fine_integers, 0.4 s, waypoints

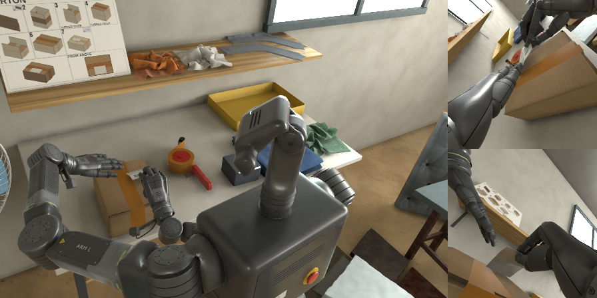R 535 28 961, 95 -16 -26, 25 -4 97, 0, tips 15 41 124, 20 51 126, 5 53 124, -12 47 121, -27 49 109. L 614 162 927, 15 -15 -98, -9 98 -17, 30, tips 56 -104 74, 27 -143 97, 4 -153 102, -17 -142 101, -40 -123 85. Base. Camera -330 449 1805, 60 -53 -60, -60 -79 10
53474,2830,96100,14823,12609,9641,0,1538,4127,12441,2015,5079,12560,451,5260,12376,-1169,4735,12061,-2733,4885,10923,61373,16197,92667,-1572,29848,-2440,2954,5551,-10382,7444,2675,-14333,9725,420,-15338,10222,-1741,-14183,10146,-3987,-12276,8549,0,0,0

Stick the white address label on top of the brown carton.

53375,2850,95250,15543,13256,9130,0,2119,6023,11706,2038,4083,12170,476,4625,12032,-1213,4736,12136,-2736,4879,10922,61976,14292,92438,26,29490,-1337,2956,5487,-10425,7455,2666,-14246,9804,411,-15334,10227,-1813,-14497,9741,-3990,-12271,8555,-22,4,-4
